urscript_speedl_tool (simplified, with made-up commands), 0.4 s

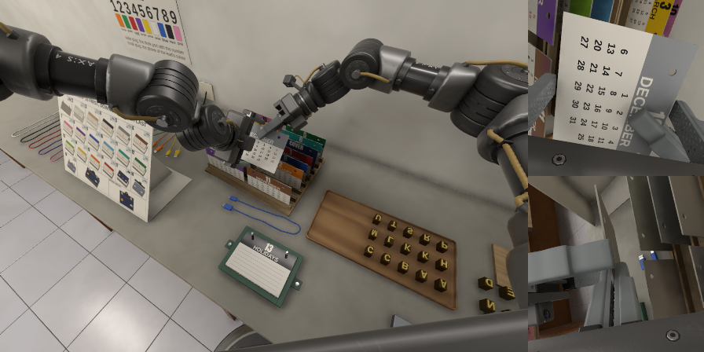R -4 373 463, -78 59 -18, 38 69 62, 1. L -32 390 449, 38 69 61, 36 -72 59, 110. Base. Head -6 50. Camera 584, 0 76 65, 100 0 0

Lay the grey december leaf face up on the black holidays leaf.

right: speedl(in_tool([0.001, 0.001, 0.000, 0.00, 0.00, 0.00]), a=5)
right: rq_move(209)
left: speedl(in_tool([-0.001, 0.000, -0.002, 0.00, 0.00, 0.00]), a=5)
left: rq_move(28)
set_base([0.000, 0.000, 0.000])
set_head([0.00, 0.00])
